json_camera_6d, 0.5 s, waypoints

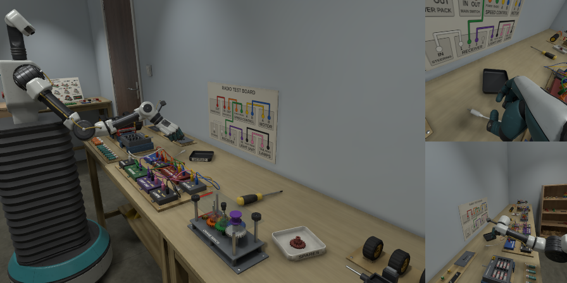R -186 -6 1495, 24 76 61, 84 14 -52, 8, tips 18 31 107, 18 64 108, 6 44 74, -10 40 66, -21 39 60. Base. Camera 533, -3 -95 -31
{"arm": {"position": [-0.186, -0.006, 1.495], "rotation": [0.477, -0.638, 0.605, 0.844, 0.142, -0.517], "gripper": 0.008, "thumb": [0.018, 0.031, 0.107], "index": [0.018, 0.064, 0.108], "middle": [0.006, 0.044, 0.074], "ring": [-0.010, 0.040, 0.066], "little": [-0.021, 0.039, 0.060]}, "base": [0.000, 0.000, 0.000]}

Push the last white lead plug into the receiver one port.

{"arm": {"position": [-0.185, 0.032, 1.508], "rotation": [0.477, -0.639, 0.604, 0.844, 0.140, -0.518], "gripper": 0.008, "thumb": [0.018, 0.030, 0.107], "index": [0.018, 0.064, 0.107], "middle": [0.006, 0.044, 0.073], "ring": [-0.010, 0.040, 0.066], "little": [-0.021, 0.039, 0.060]}, "base": [0.000, 0.000, 0.000]}
